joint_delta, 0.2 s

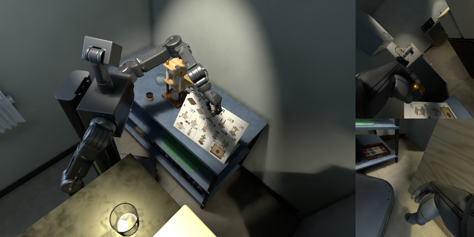R joints -37 23 -13 59 -34 10 86, 52 -295 476, -18 36 -91, 91 -28 -29, 34, tips 12 16 105, 20 63 105, 6 62 105, -8 34 55, -18 33 50. L joints 113 37 -94 104 79 -52 41, 553 26 1183, 21 -15 -97, -79 56 -26, 14, tips 12 -26 105, 20 -51 106, 6 -54 105, -9 -36 47, -18 -35 43. Torso joints 731. Base. Camera 443 -657 1952, -5 62 -78, 99 14 4

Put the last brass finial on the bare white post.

R502502497499501499503499t500500500i500499500r500500500l500500500 L498497499495501501498486t501487496i499507498m500505498r500500500l500500500 B478509558
